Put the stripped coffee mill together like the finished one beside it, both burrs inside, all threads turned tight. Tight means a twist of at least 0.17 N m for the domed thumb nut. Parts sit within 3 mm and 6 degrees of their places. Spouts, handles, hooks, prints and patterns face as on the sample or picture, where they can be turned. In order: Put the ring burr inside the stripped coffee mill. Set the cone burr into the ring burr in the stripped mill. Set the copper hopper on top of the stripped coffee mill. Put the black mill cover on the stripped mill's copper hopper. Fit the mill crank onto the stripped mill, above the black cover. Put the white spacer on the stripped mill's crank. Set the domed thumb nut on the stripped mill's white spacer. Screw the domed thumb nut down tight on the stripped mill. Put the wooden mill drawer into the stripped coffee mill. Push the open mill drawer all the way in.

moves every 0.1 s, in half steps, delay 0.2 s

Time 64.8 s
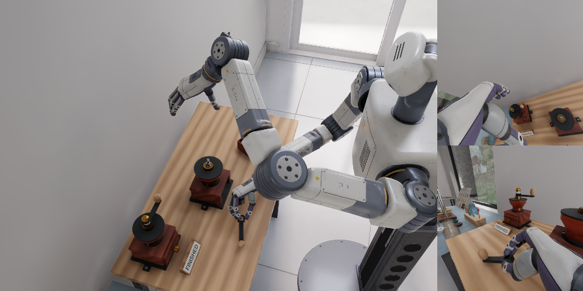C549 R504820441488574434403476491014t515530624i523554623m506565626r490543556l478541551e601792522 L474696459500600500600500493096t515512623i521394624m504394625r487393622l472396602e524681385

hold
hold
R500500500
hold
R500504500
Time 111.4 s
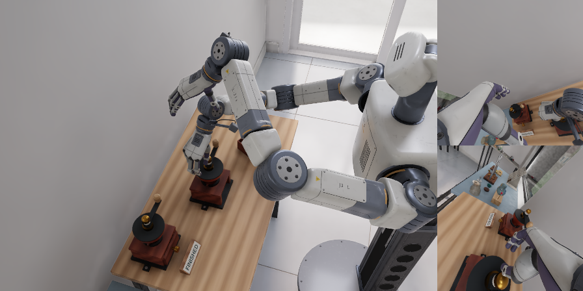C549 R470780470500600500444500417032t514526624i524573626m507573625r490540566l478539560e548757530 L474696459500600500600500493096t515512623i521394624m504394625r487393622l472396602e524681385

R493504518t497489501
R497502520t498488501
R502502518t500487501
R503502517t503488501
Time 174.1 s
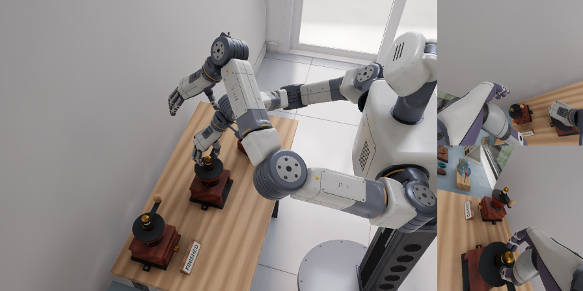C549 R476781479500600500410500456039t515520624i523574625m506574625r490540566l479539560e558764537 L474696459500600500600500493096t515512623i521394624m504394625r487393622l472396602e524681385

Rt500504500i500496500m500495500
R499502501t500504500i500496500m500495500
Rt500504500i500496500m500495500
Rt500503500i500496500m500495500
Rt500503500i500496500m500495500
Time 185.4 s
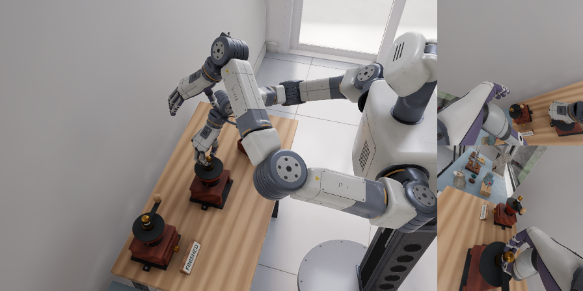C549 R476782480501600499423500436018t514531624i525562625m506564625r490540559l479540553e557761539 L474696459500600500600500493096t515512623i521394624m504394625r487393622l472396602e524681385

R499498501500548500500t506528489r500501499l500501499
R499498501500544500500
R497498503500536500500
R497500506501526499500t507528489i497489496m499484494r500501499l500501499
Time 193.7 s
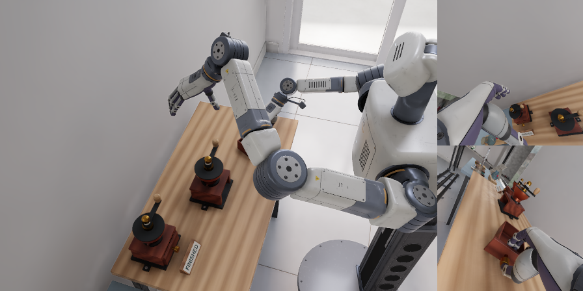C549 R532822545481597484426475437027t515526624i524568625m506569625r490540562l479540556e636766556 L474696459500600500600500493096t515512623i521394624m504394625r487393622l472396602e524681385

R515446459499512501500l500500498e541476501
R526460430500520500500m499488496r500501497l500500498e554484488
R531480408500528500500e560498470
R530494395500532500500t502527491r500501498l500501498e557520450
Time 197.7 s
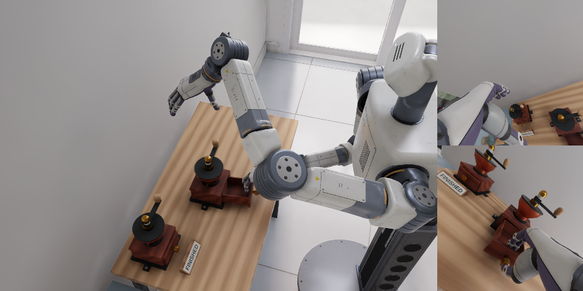C549 R516819470480598506406479525027t513525624i523567625m506568625r490542556l478542551e620797501 L474696459500600500600500493096t515512623i521394624m504394625r487393622l472396602e524681385

R487498499500504500500t506527491m499487495r500501500e478500512
R489500497e479500510
R487500499501504501500e479500510
R489500500e480500512
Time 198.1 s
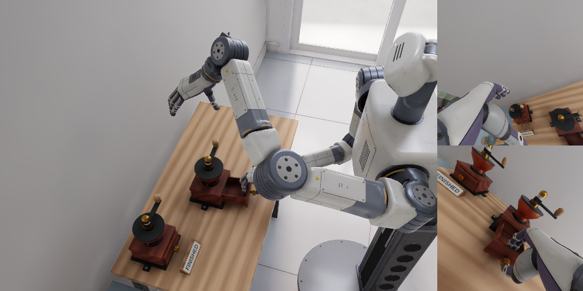C549 R514819469480598506406479527027t514525624i523567625m506568625r490543556l478542551e615797503 L474696459500600500600500493096t515512623i521394624m504394625r487393622l472396602e524681385

R489498500e479498513
R490500499500504500500e480498512
R490500499e479498510
R489500500e479498513
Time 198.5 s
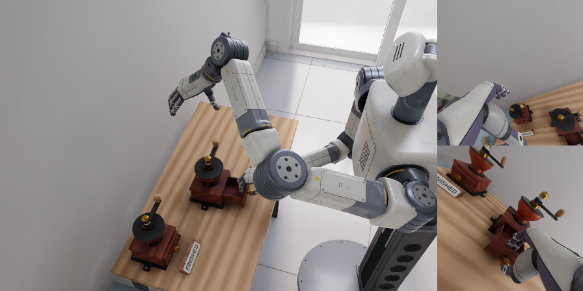C549 R512819469480598507407479528027t514525624i523567625m506568625r490543556l478542551e611797505 L474696459500600500600500493096t515512623i521394624m504394625r487393622l472396602e524681385

R487498502499502501500e480498514
R487498502e482498513
R490500502e485498507
R490500502e489498503
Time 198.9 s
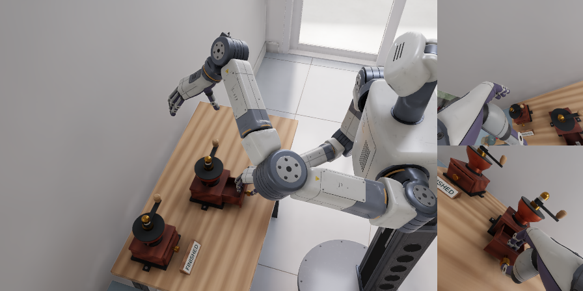C549 R509819469480598507407478531027t515525624i523567625m505568625r490543556l478542551e606797508 L474696459500600500600500493096t515512623i521394624m504394625r487393622l472396602e524681385

R490500502501502501500
R489498503
R489498503e486498506
R489498503e480496512
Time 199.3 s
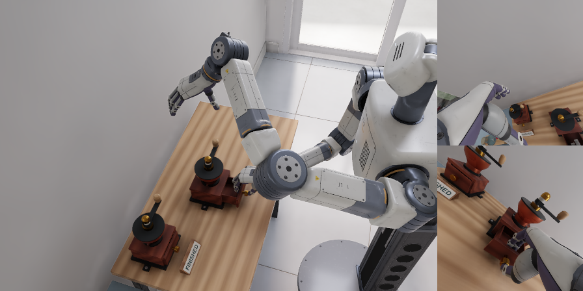C549 R507819470479597508408478531027t515525624i523567625m505567625r490543556l478542551e604796508 L474696459500600500600500493096t515512623i521394624m504394625r487393622l472396602e524681385

R489500503500502500500e479496516
R489500503e479496513
R487500502e485496507
R490500502
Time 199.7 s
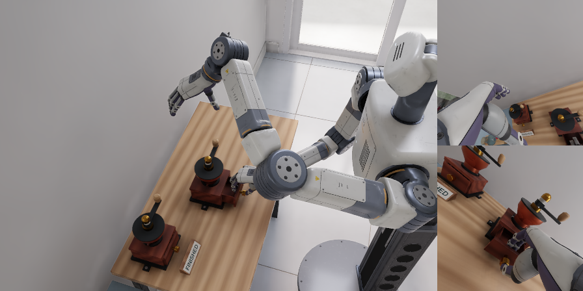C549 R505819470479597508408478532027t515525624i523567625m505567625r490543556l478542551e601796510 L474696459500600500600500493096t515512623i521394624m504394625r487393622l472396602e524681385

R490498502499502501500
R490498502
hold
R497500500501500501500
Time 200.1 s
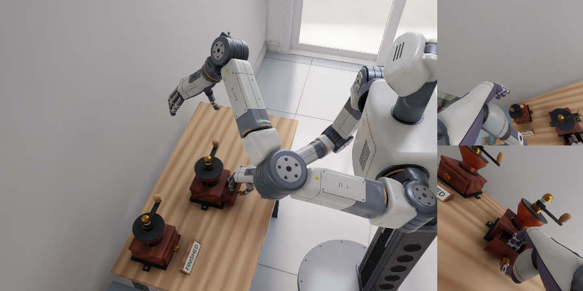C549 R502819471479597508408478533027t515525624i523567625m505567625r490543556l478542551e598795511 L474696459500600500600500493096t515512623i521394624m504394625r487393622l472396602e524681385

Rt502527491
hold
Rt502521494i499491498m500491497
Rt501507498i500497499m500497499
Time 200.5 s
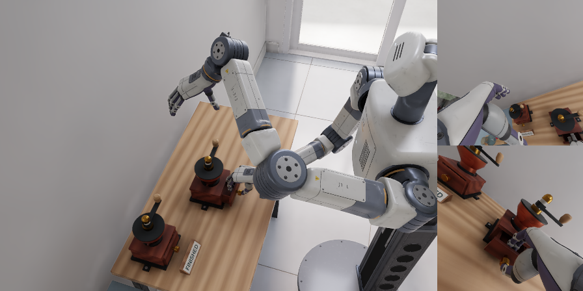C549 R501819471478597508408477533027t515525624i523567625m505567625r490543556l478542551e598795511 L474696459500600500600500493096t515512623i521394624m504394625r487393622l472396602e524681385

Rt500499500i500501500m500501500
Rt500497500i500503500m500503500
Rt500496500i500504500m500504500
hold
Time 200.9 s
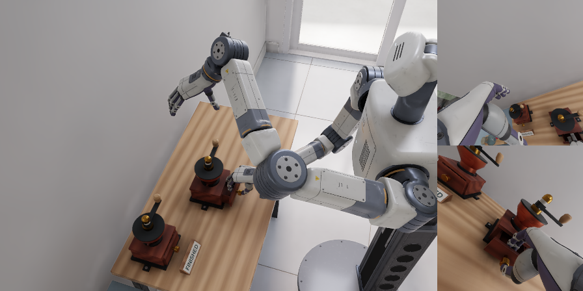C549 R501819471478597508408477533031t515523624i523569625m505569625r490543556l478542551e598795511 L474696459500600500600500493096t515512623i521394624m504394625r487393622l472396602e524681385

Rr500499502l500499501
Rl500498504
R500498500t500499500i500502500m501502500r500498506l501497504
R499488501r500499504l501499505
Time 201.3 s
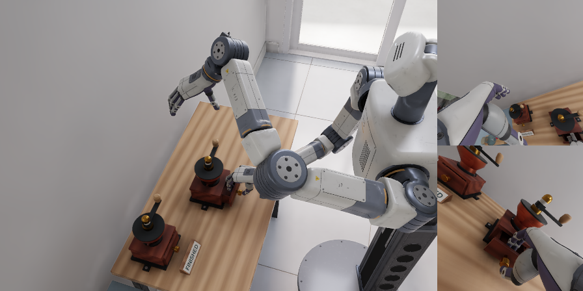C549 R501819471478597508408477533037t515520624i523572625m505572625r490543557l478542551e598795511 L474696459500600500600500493096t515512623i521394624m504394625r487393622l472396602e524681385

R500476500
R506470497r500500502l500500502
R514472494l500500502
R528482491r500500502
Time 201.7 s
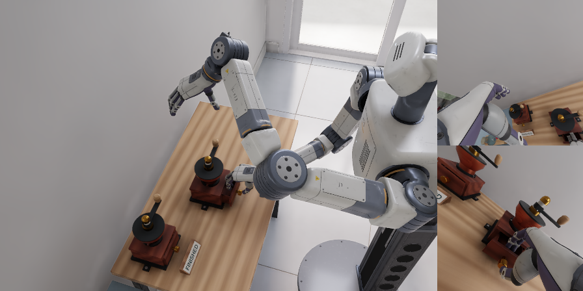C549 R501816471478597508408477533040t515519624i524574625m506574625r490541562l479540557e597795510 L474696459500600500600500493096t515512623i521394624m504394625r487393622l472396602e524681385

R541494487r500500502l500500502
R542506485r500500502
R534514488e521502504
R518522493r500499501
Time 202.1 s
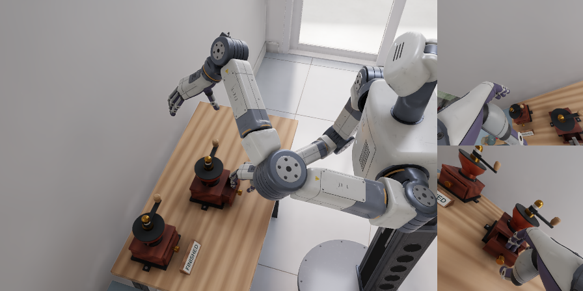C549 R507813469478597508408477533040t515519624i524574625m506574625r490541564l478539558e600796510 L474696459500600500600500493096t515512623i521394624m504394625r487393622l472396602e524681385

R507526498
R501518501l501500500
R500508500
hold
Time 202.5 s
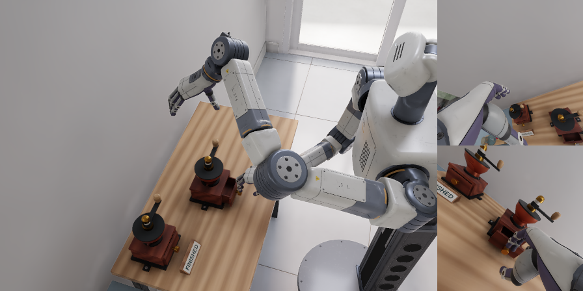C549 R511817467478597508408477533040t515519624i524574625m506574625r490540566l478539559e604796511 L474696459500600500600500493096t515512623i521394624m504394625r487393622l472396602e524681385

hold
hold
R496498501
R492498503
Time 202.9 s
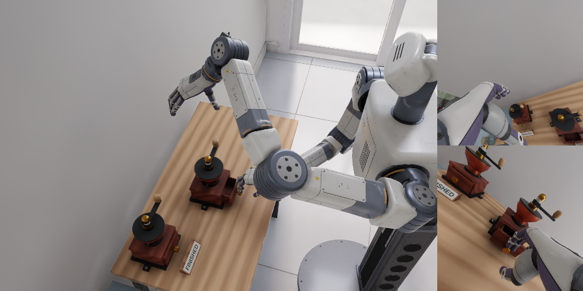C549 R511818467478597508408477533040t515519624i524574625m506574625r490540566l479539559e604796511 L474696459500600500600500493096t515512623i521394624m504394625r487393622l472396602e524681385

R489500503
R489500503
R489500506
R489500506
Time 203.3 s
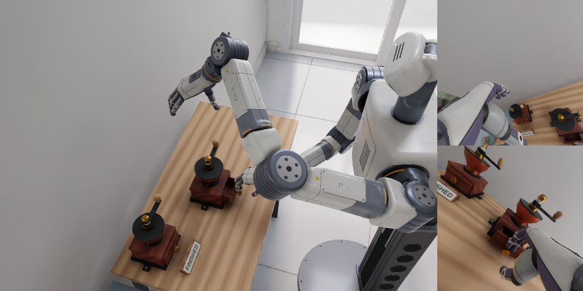C549 R510817468478597508408477533040t515519624i524574625m506574625r490540566l479539559e603796511 L474696459500600500600500493096t515512623i521394624m504394625r487393622l472396602e524681385

R490502504
R489500503
R489500503
R489500503
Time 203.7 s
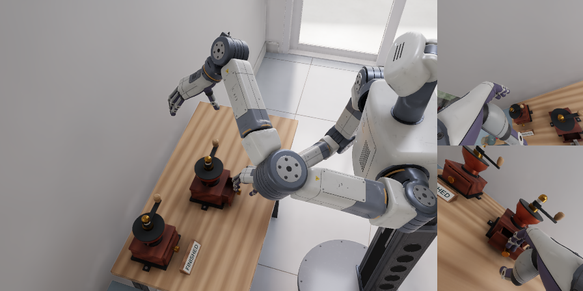C549 R508818469478597508408477533040t515519624i524574625m506574625r490540566l479539559e602796511 L474696459500600500600500493096t515512623i521394624m504394625r487393622l472396602e524681385

R489500503
R489500503
R489500503
R490500504
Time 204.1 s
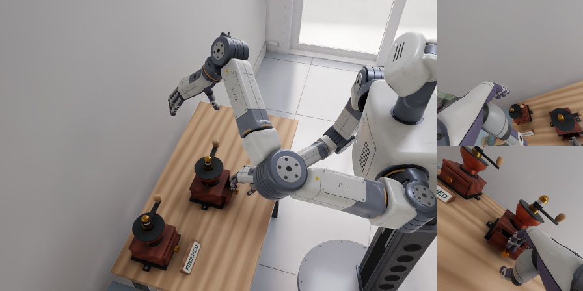C549 R505817469478597508408477533040t515519624i524574625m506574625r490540566l479539559e600796511 L474696459500600500600500493096t515512623i521394624m504394625r487393622l472396602e524681385

R490500504
R489500506
R487500504
R489500503
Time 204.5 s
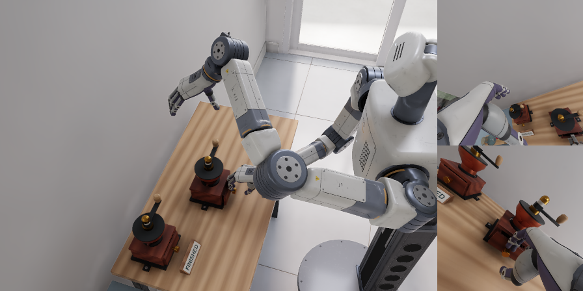C549 R503817470478597508408477533040t515519624i524574625m506574625r490540566l479539559e598795511 L474696459500600500600500493096t515512623i521394624m504394625r487393622l472396602e524681385

R490500502
R492500503
R493500502m500501500
R496502501
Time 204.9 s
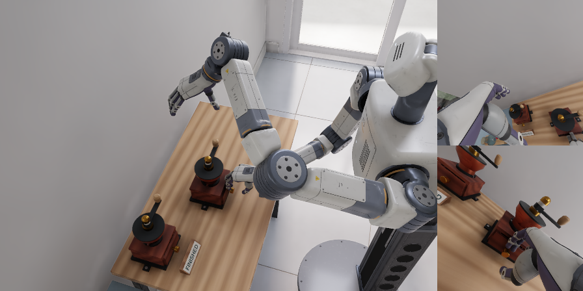C549 R501817471478597508408477533039t515519624i524574625m506572625r490540566l479539559e597795510 L474696459500600500600500493096t515512623i521394624m504394625r487393622l472396602e524681385

Rm500504501
Rm500505501
R500500500m500506501
R510494498
R521484493t500495500i500506500m500512501
R534468488t500483500i500518500m500521500e510500501
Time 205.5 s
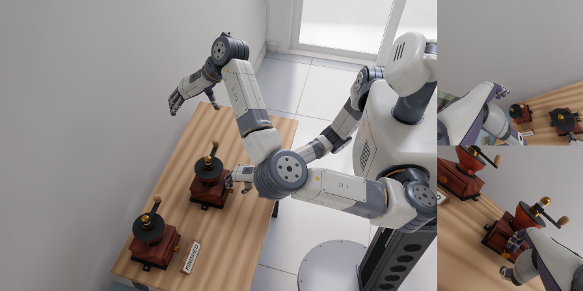C549 R500817471478597508409477533039t515519624i524574625m506572625r490540566l479539559e597795510 L474696459500600500600500493096t515512623i521394624m504394625r487393622l472396602e524681385

R542452485t500476500i500524500m500522500
R538432487i500517500
R531418488i500508500m500506500
R527410490i500502500
